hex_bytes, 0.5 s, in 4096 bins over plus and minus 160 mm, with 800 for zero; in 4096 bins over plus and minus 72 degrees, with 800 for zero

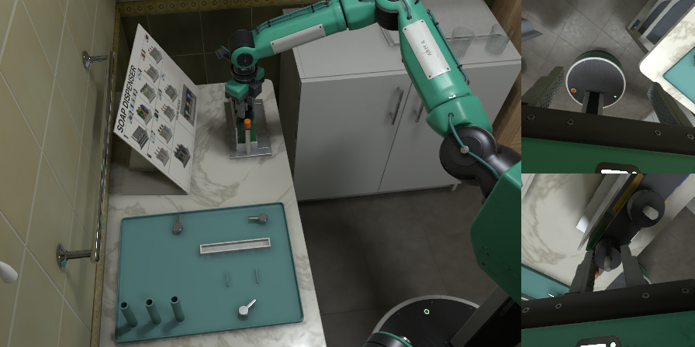R -41 1016 1003, 1 100 1, 60 -1 80, 32. L 141 814 174, 0 100 0, -56 0 83, 110. Base. Camera 1175, 0 79 61, 100 0 0

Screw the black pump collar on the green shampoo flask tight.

804809802802802950CC9800800800800800800000800800800
